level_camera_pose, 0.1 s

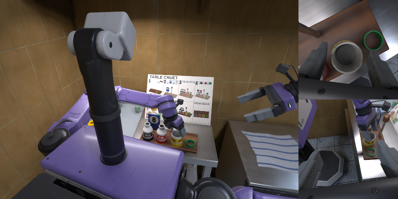R 322 308 476, -81 53 25, 24 -10 97, 94. L 130 551 658, 34 91 25, 60 0 -80, 69. Base. Camera 648, -2 48 87, 100 3 0
R580577369419553525524490597094 L532638415534591525560500420069 B500500500

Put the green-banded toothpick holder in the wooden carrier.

R580577369419553525524489597094 L532621415532591527565500424069
